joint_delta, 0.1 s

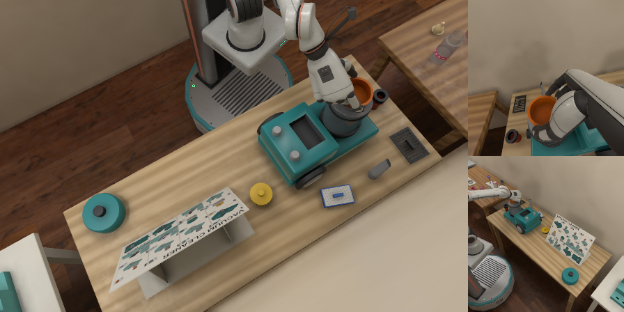R joints 26 -9 113 24 46 -1, 610 -101 284, 34 56 -75, 75 -64 -14, 61, tips 20 10 176, 22 121 178, 9 64 89, -15 61 79, -31 60 72. Torso joints 320. Base. Camera 715 -697 1133, -26 22 -94, 73 69 -4

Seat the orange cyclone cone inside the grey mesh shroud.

R500503503505494497485t501519499i501481499m500499500r500500500l501500500 B500500500
